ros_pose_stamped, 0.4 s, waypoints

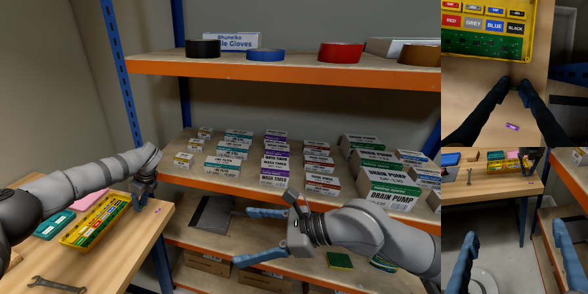R 438 -101 152, 40 74 -54, 91 -40 11, 124. L 703 247 17, 14 30 -94, 91 -42 0, 16. Camera 110 -8 602, 86 -8 -50, -9 -100 0
right_pose: {position: {x: 0.4375, y: -0.1015, z: 0.1521}, orientation: {x: -0.721, y: -0.500, z: -0.427, w: 0.220}}
right_gripper: {position: 0.1240}
left_pose: {position: {x: 0.7031, y: 0.2474, z: 0.0167}, orientation: {x: -0.830, y: -0.531, z: -0.143, w: 0.091}}
left_gripper: {position: 0.0163}

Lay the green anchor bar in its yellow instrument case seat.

right_pose: {position: {x: 0.4379, y: -0.1014, z: 0.1520}, orientation: {x: -0.721, y: -0.500, z: -0.427, w: 0.221}}
left_pose: {position: {x: 0.7021, y: 0.2492, z: 0.0429}, orientation: {x: -0.830, y: -0.531, z: -0.143, w: 0.090}}
left_gripper: {position: 0.0135}
